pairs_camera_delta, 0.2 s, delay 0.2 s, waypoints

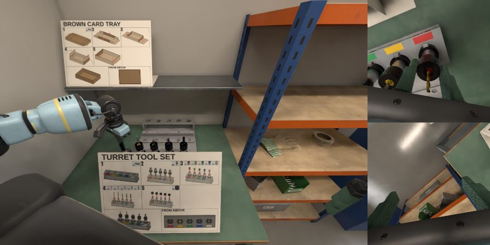R 361 194 246, -1 81 58, -87 -30 40, 110. L -289 105 624, 0 81 58, -84 -31 43, 37. Base. Camera 604, 0 -81 -58

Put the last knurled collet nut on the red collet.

R: position x=-1 y=+0 z=+0 rotation rx=+0.4 ry=+0.0 rz=-0.1 | L: position x=+0 y=+2 z=+1 grip=+10 | base forward=+0 left=+0 turn_left=+0.0
